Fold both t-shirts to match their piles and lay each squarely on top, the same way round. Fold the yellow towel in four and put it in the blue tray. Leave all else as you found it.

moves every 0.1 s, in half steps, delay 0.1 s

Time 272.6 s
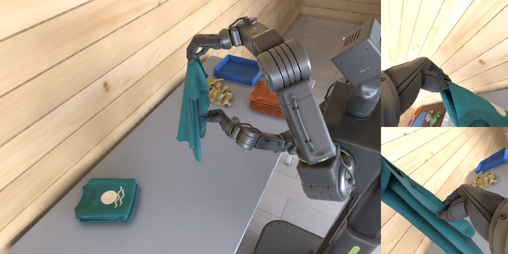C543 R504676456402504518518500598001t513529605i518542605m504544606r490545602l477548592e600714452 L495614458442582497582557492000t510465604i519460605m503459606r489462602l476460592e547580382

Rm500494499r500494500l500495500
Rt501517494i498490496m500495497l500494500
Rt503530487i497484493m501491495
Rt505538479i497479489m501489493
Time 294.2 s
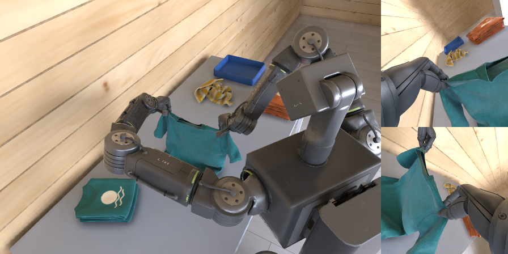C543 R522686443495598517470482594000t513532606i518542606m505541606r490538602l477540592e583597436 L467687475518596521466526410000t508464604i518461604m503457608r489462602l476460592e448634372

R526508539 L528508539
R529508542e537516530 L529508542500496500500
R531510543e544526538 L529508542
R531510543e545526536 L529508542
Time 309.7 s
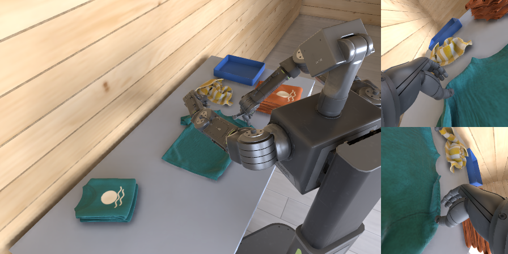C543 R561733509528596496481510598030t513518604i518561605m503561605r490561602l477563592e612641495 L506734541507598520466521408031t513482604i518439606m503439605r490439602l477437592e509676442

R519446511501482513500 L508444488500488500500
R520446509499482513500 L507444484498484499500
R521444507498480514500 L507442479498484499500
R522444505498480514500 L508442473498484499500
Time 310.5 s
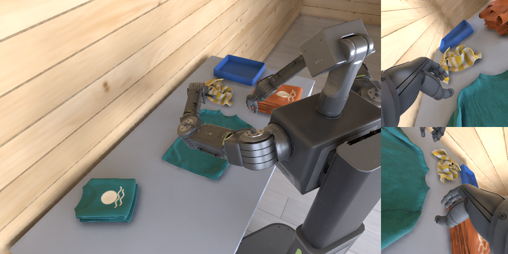C543 R566716512513599500460505592030t513518604i518561605m503561605r490561602l477563592e634631498 L508717536504598521481521404031t513482604i518439606m503439605r490439602l477437592e493676431

R520454494498480514500 L500450441496484500500
R519456491499482513500 L498452437496486500500
R519460487499484513500 L494456436496486498500
R518464484500486511500 L492462435496488498500
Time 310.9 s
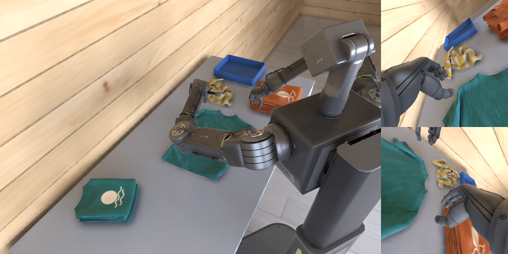C543 R569709512505600500450502587030t513518604i518561605m503561605r490561602l477563592e646629497 L508709527501598519490519402031t513482604i518439606m503439605r490439602l477437592e486675424

R513472486499488508500 L493470447498490499500
L496482465
R504492495
hold
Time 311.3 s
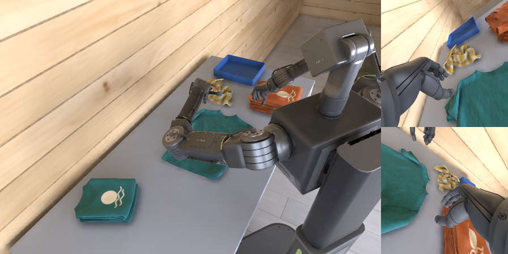C543 R571704510500600500444500583030t513518604i518561605m503561605r490561602l477563592e653627495 L507704519501598518496518402031t513482604i518439606m503439605r490439602l477437592e481675417

hold
hold
hold
hold
R499498497
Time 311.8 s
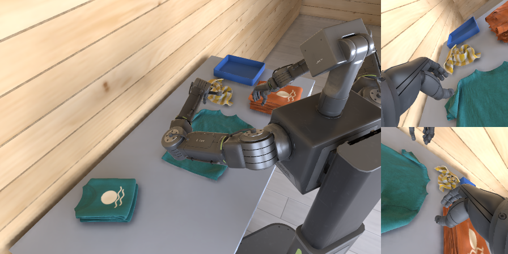C543 R572704510500600500444500583030t513518604i518561605m503561605r490561602l477563592e654627495 L507703518501598518496518402031t513482604i518439606m503439605r490439602l477437592e481675417

L498500499
R499498497
hold
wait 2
B499499503
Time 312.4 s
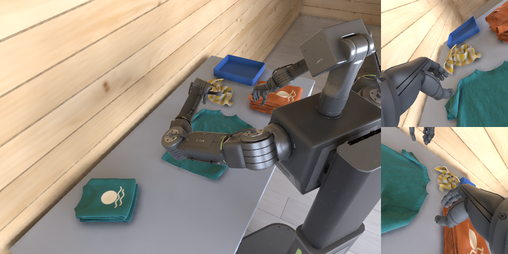C543 R571704510500600500444500583030t513518604i518561605m503561605r490561602l477563592e653627495 L507704518501598518496518402031t513482604i518439606m503439605r490439602l477437592e481675417

B498494512
B495488525
R504498497 B493482539
B490477551
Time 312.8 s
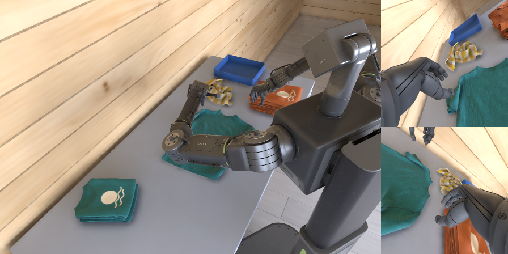C543 R568704508500600500440500580030t513518604i518561605m503561605r490561602l477563592e652627497 L503704514500598518501518402031t513482604i518439606m503439605r490439602l477437592e482675413

B489472560
B488469568
B487466574
B486464577
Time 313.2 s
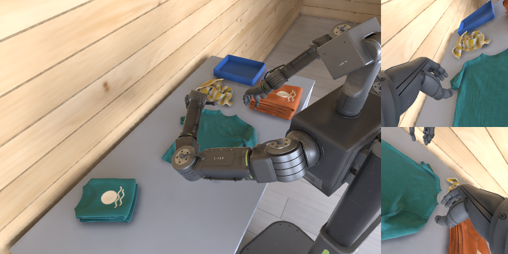C543 R559704502500600500426500567030t513518604i518561605m503561605r490561602l477563592e644627506 L495704496497598518519518403031t513482604i518439606m503439605r490439602l477437592e491675394

B487464577
B487465575
B488468570
B489471563
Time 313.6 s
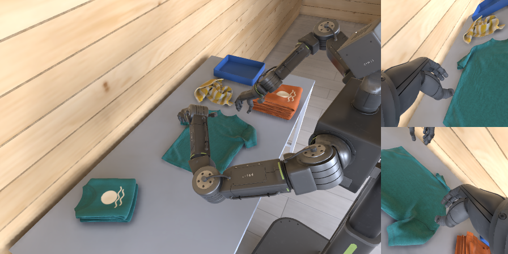C543 R550704493500600500413500549030t513518604i518561605m503561605r490561602l477563592e631627516 L489704473493598516540518410031t513482604i518439606m503439605r490439602l477437592e507675373

B490475554
B492480543
B494487530
B497493516
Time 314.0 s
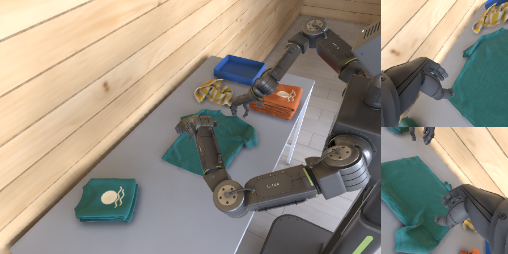C543 R545704486500600500407500536030t513518604i518561605m503561605r490561602l477563592e621627521 L487703457490598515553518417031t513482604i518439606m503439605r490439602l477437592e522675359

hold
hold
hold
hold
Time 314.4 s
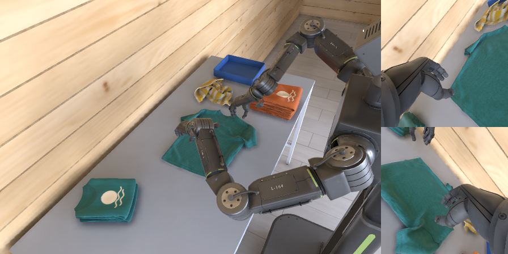C543 R544704485500600500406500534030t513518604i518561605m503561605r490561602l477563592e619627522 L487704455490598515554518418031t513482604i518439606m503439605r490439602l477437592e525675357

hold
R519506496t500498500i500503500m500502500r500503500l500503500 L519502480496494498500t500502500i500498500m500497500r500497500l500498500
R533516493 L533508461494486494500
R547526489m500502500 L550514442491478492500t500502500i500498500m500498500l500498500
